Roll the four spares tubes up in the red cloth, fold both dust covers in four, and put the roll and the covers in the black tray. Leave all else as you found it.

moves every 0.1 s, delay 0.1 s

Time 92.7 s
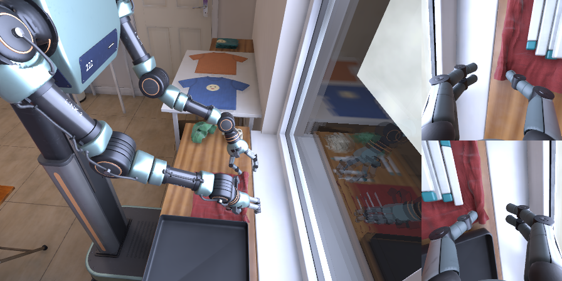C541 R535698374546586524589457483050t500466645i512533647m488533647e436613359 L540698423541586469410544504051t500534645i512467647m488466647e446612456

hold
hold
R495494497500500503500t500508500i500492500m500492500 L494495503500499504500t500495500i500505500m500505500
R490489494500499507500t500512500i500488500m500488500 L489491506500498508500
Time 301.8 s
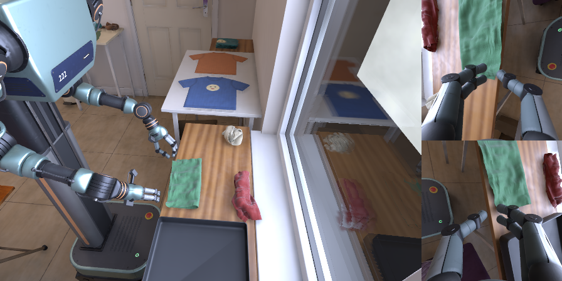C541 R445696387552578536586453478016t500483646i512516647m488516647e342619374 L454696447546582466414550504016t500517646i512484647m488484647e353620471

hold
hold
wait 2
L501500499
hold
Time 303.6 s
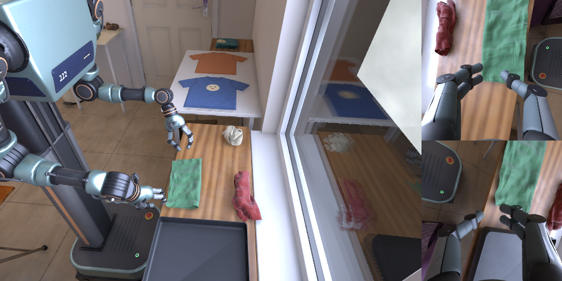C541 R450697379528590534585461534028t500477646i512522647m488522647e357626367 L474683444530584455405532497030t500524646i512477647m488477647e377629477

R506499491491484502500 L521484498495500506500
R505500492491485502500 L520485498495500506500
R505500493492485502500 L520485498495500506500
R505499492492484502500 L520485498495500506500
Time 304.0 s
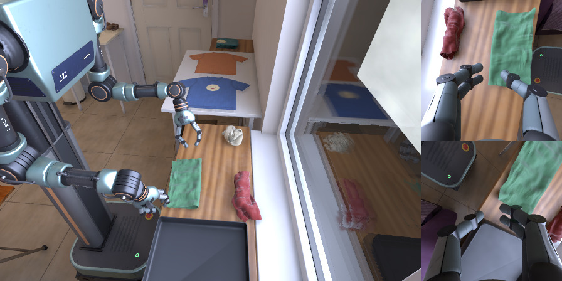C541 R452697375519594528577468556028t500477646i512522647m488522647e364628367 L482677443523583449403524495030t500524646i512477647m488477647e391631480

R505499492491484502500 L520485498495500505500
R505500492491484502500 L520484497495500505500
R506500493492484502500 L520484497496500506500
R506500492492485502500 L520485498496500506500
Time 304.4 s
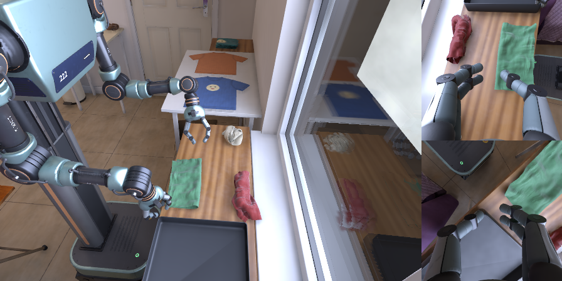C541 R455697371509598518559480578028t500477646i512522647m488522647e371630368 L492670442514581443401513494030t500524646i512477647m488477647e405630482

R505500492491485502500 L520485498495499506500
R505499492491484502500 L520485498495499506500
R504499493492485502500 L519485498496500506500
R503500494493488502500 L515488499497500505500
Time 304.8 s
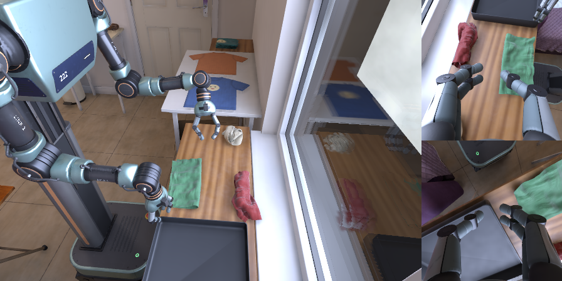C541 R457697368503600508542492590028t500477646i512522647m488522647e377630371 L500664441508578438400504492030t500524646i512477647m488477647e418626483

R502500496495491501500 L511491499497500503500
R501499498 L505495499
R499499499499499500500
hold
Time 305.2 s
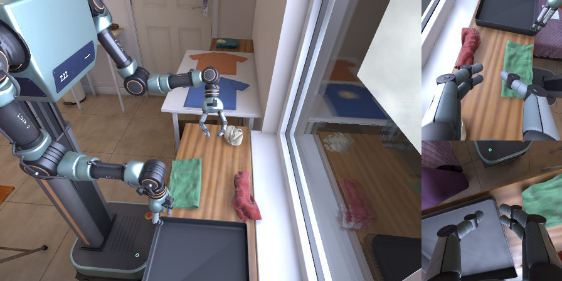C541 R458697366500600502532498595028t500477646i512522647m488522647e379630372 L504662440505577436400500493030t500524646i512477647m488477647e422625483

R499499500
L499499500
hold
hold
L498499500
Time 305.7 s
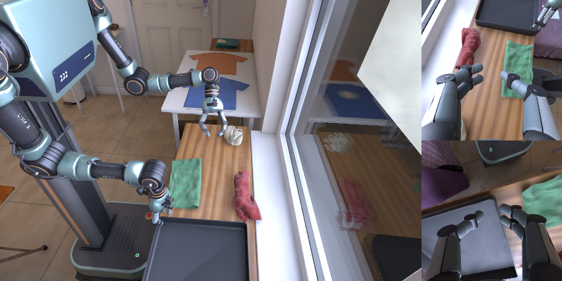C541 R458697366500600502532498595028t500477646i512522647m488522647e379630372 L504661440505577436400500493030t500524646i512477647m488477647e422625483

hold
hold
hold
B500503503
B502513510
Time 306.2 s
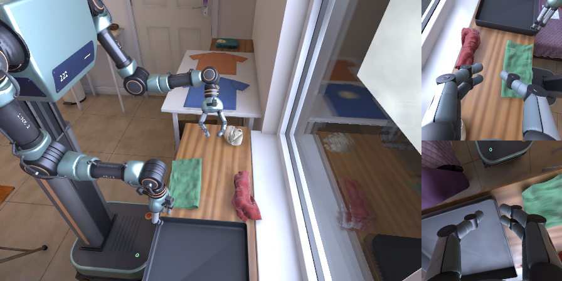C541 R458697366500600502532498595028t500477646i512522647m488522647e379630373 L504661440505577436400500493030t500524646i512477647m488477647e422625484

B503527521
B505541531
B505550538
B506558544
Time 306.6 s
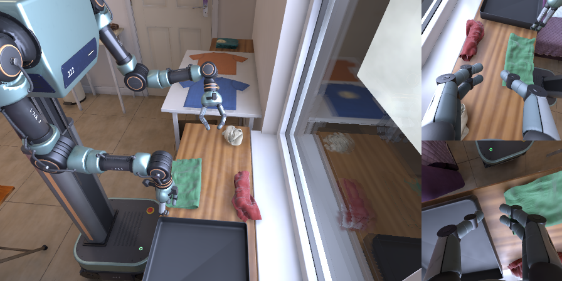C541 R465697390500600502524498597028t500477646i512522647m488522647e386630389 L505661467510577437401500484030t500524646i512477647m488477647e419625504

B506561547
B506559546
B505554542
B504545536
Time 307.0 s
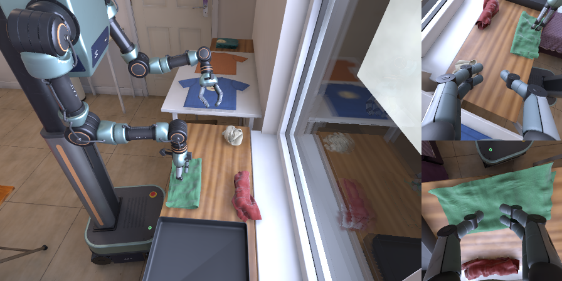C541 R472697425500600502512498599028t500477646i512522647m488522647e394630417 L502662507518576438404500472030t500524646i512477647m488477647e411625535

B503535528
B502522518
hold
hold
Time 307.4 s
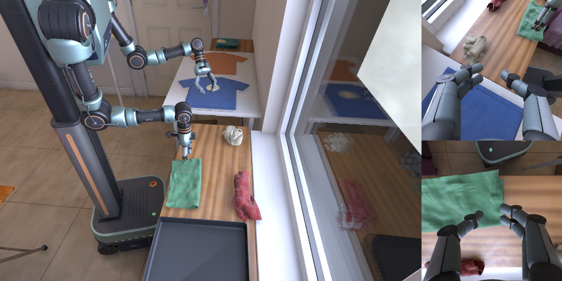C541 R474697446500600501504499600028t500477646i512522647m488522647e396630429 L497662531523576439406500465030t500524646i512477647m488477647e407625548

hold
hold
hold
hold
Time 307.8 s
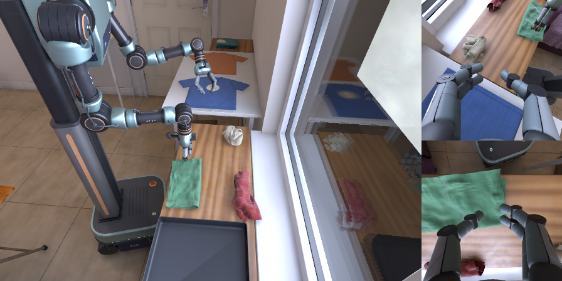C541 R474698444500600502505498600028t500477646i512522647m488522647e396630428 L498661528522577440406500465030t500524646i512477647m488477647e407625547

hold
hold
hold
hold
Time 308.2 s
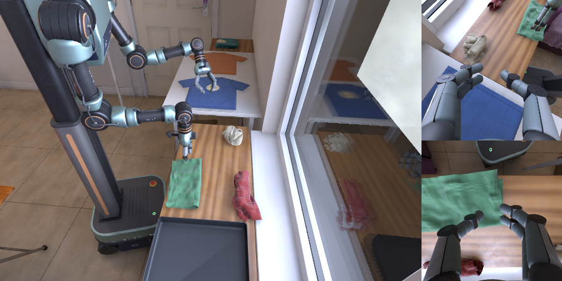C541 R474697445500600502505498600028t500477646i512522647m488522647e396630429 L498661529523577440406500465030t500524646i512477647m488477647e407625548

R499505500
R499512500500499500500
R500517500
R500519499500499499500
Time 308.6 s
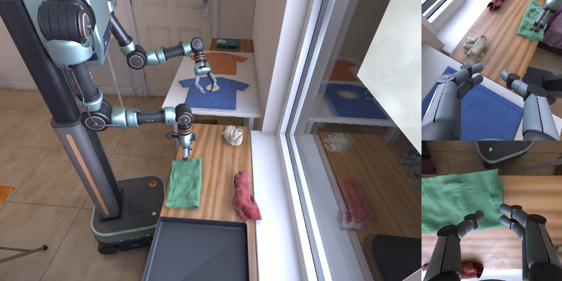C541 R474701445500600502504498600028t500477646i512522647m488522647e397630428 L498661529523577440406500465030t500524646i512477647m488477647e407625548

R499517499
R499514499501499500500
R499510500
R499507500
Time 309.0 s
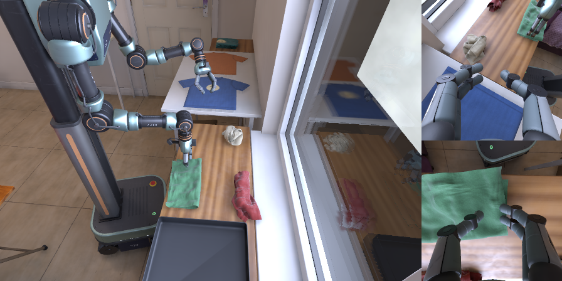C541 R474708445500600503502497600028t500477646i512522647m488522647e399630427 L498661529523577440406500465030t500524646i512477647m488477647e407625548

R499504500
hold
R499501499
Ri500501500
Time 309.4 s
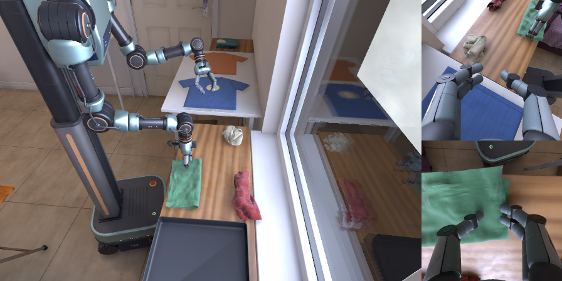C541 R474710445500600503502497600027t500477646i512522646m488522647e399630427 L497661529523577440406500465030t500524646i512477647m488477647e407625548

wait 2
R499501498t500505500i500496500m500495500
R499501496
R499501495t500505500i500495500m500495500
R499501495t500505500i500495500m500495500
R498501495t500505500i500495500m500495500
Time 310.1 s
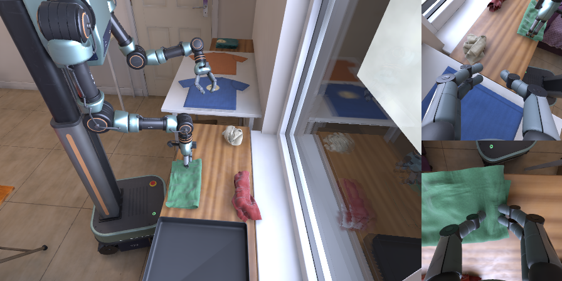C541 R474710444500600503502497600018t500482645i512518646m488517647e399630426 L498661529523577440406500465030t500524646i512477647m488477647e407625548

R498501495t500505500i500495500m500495500
R498501495t500505500i500495500m500495500
R498501496t500505500i500495500m500495500
R499501497t500505500i500495500m500495500
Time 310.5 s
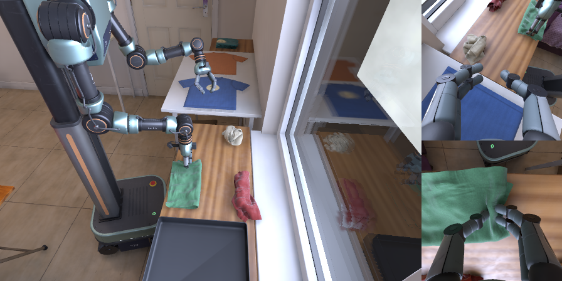C541 R474710442500600503502497600006t500489646i512512647m488512647e399630424 L498661529523577440406500465030t500524646i512477647m488477647e407625548

Rt500505500i500495500m500495500
Rt500505500i500495500m500494500
R498501498499500500500t500506500i500494500m500494500
R498502498t500506499i500494499m500493499
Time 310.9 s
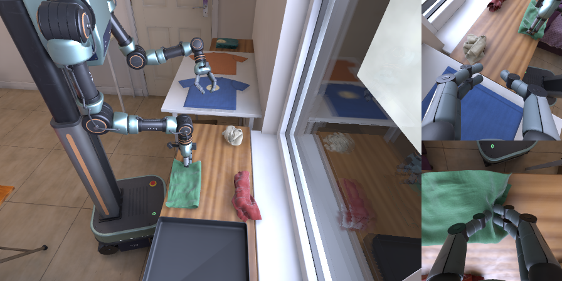C541 R474709442500600503502497600000t500492647i512510648m488509648e399630424 L497661529523577440406500465030t500524646i512477647m488477647e407625548

Rt500501499i500492499m500497499
Rt500508496i500493497m500493497
Rt500516492i500487494m500487494
Rt500523488i500482491m500482491
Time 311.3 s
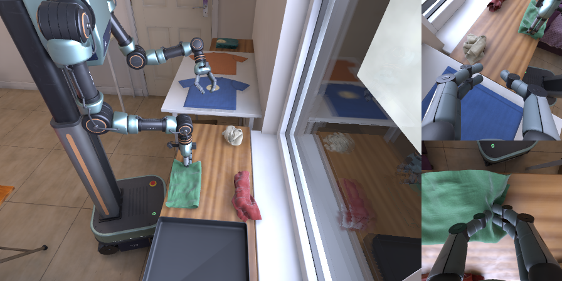C541 R474709442501600503502497600000t500493646i512508647m488508647e399630424 L497661529523577440406500465030t500524646i512477647m488477647e407625548

Rt500524487i500481491m500480491
hold
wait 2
R498500499i500482491
R498497498
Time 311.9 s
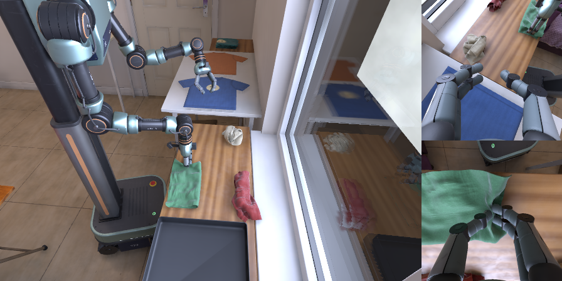C541 R474709442501600502502498600000t500494646i512507647m488507648e399630424 L498661529523577440406500465030t500524646i512477647m488477647e407625548

R499493497
R499489496
R499485494502500500500
R499483492503500500500
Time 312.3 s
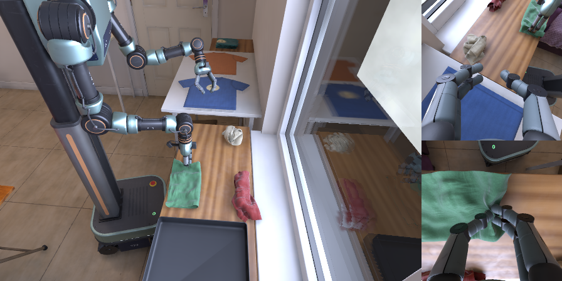C541 R474705440500600503502497600000t500494646i512507647m488507648e397630423 L498661529523577440406500465030t500524646i512477647m488477647e407625548

R500483491504500500500
R500484490505500500500
R500484488505500499500
R499486486504500499500
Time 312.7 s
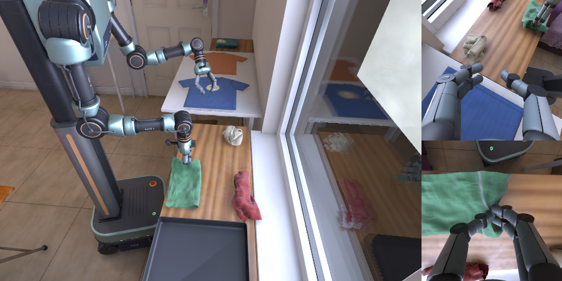C541 R474699436501600509502491600000t500494646i512507647m488507648e396630415 L498661529522577440406500465030t500524646i512477647m488477647e407625548

R499486484504500500500
R499487484505500500500
R499491486504500500500
R499493488503500500500
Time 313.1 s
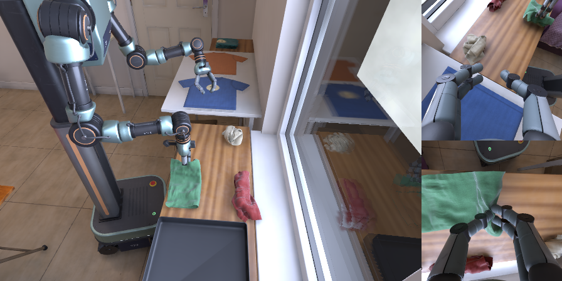C541 R474693429501599516502484599000t500494646i512507647m488506648e396629403 L498661529523577440406500465030t500524646i512477647m488477647e407625548

R499496494
hold
hold
hold
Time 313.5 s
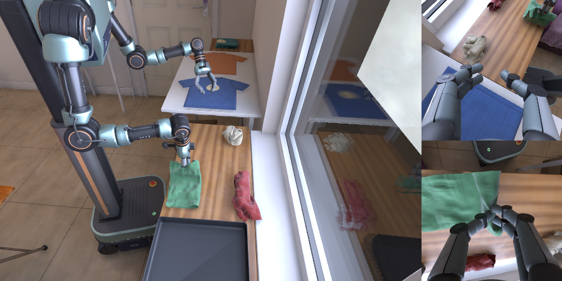C541 R474692428501598517502483598000t500494646i512507647m488506648e396628400 L498661529523577440406500465030t500524646i512477647m488477647e407625548

R499498495502500499500
R499496490505500499500
R499495484508500500500
R499495480510500500500
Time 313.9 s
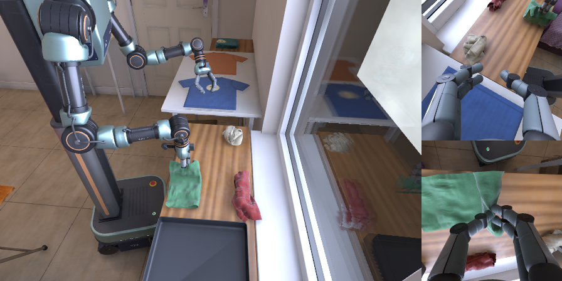C541 R474691424502597524502476597000t500494646i512507647m488506648e396626391 L498661529523577440406500465030t500524646i512477647m488477647e407625548

R499496479511500499500
R499498479511500499500
R499500480511500499500
R499502480511500499500
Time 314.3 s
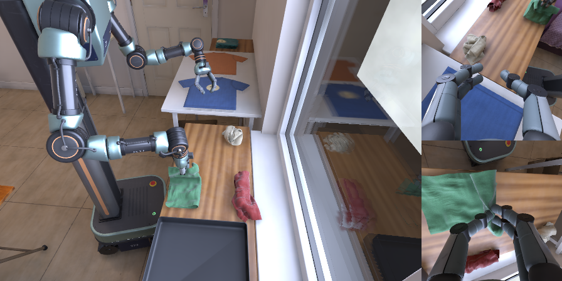C541 R473690415503592539502461592000t500494646i512507647m488506648e397617374 L498661529523577440406500465030t500524646i512477647m488477647e407625548

R499504480510500499500
R499507479511500499500
R499509480511500499500
R499510481510500499500
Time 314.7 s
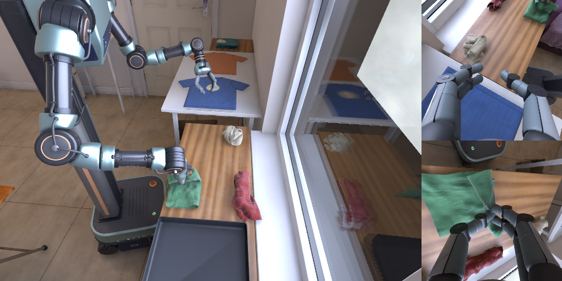C541 R473693407504584553501446584000t500495646i512507647m488506647e398611366 L498661529523577440406500465030t500524646i512477647m488477647e407625548

R499510482510500499500
R499512484510500499500
R499514485509500499500
R499515486508500500500
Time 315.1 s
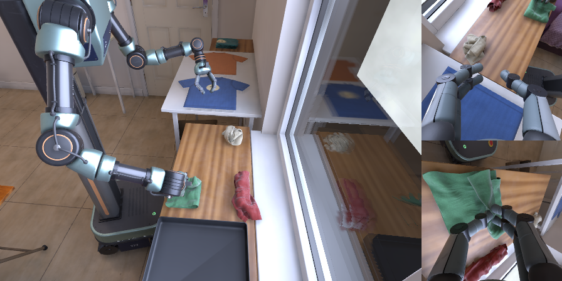C541 R473698400506577564500436577000t500495646i512507647m488506647e403612367 L498661529523577440406500465030t500524646i512477647m488477647e407625548

R499516487507500500500
R499515490506500499500
R499513493505500499500
R499510496
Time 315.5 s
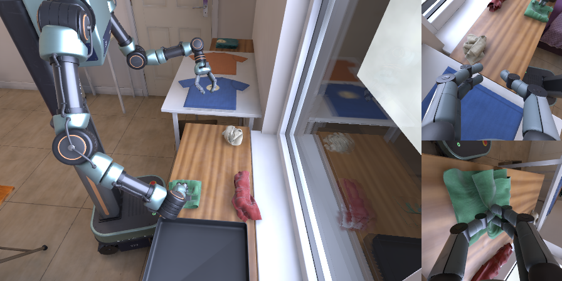C541 R473705395507569572500428569000t500495646i512507647m488506647e410615372 L498661528523577440406500465030t500524646i512477647m488477647e407625548

hold
R498501500500500500500
hold
hold
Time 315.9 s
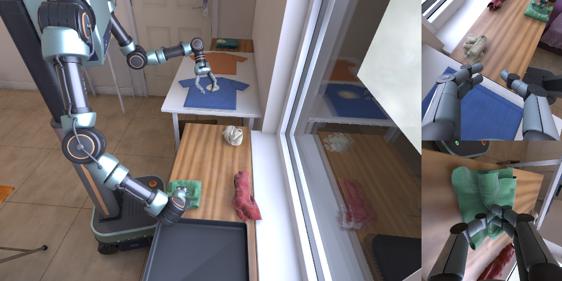C541 R473707394507568573500427568000t500495646i512507647m488506647e412616373 L498661529523577440406500465030t500524646i512477647m488477647e407625548

hold
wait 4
Ri500506499m500507499
R499498501i500507500
Ri500511502m500510501
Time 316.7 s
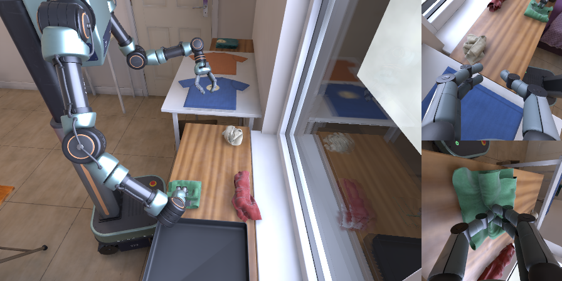C541 R473707394507568573500427568000t500503642i512515648m488514648e412616373 L498661528523577440406500465030t500524646i512477647m488477647e407625548

Ri500512502m500512502
Ri500512501m500512501
Ri500511501m500512501
Ri500511500m500511500
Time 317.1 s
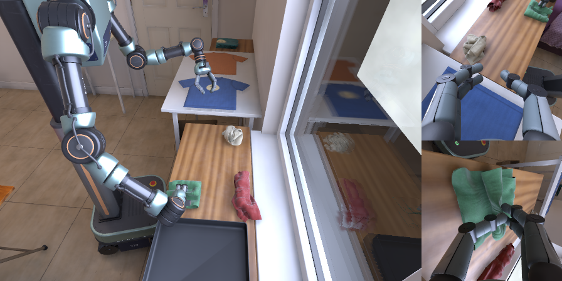C541 R473707394507568573500427568000t500517633i512529650m488529650e412616373 L498661529523577440406500465030t500524646i512477647m488477647e407625548

Ri500511500m500511500
Ri500511499m500511499
Ri500511499m500511499
Ri500511499m500511499
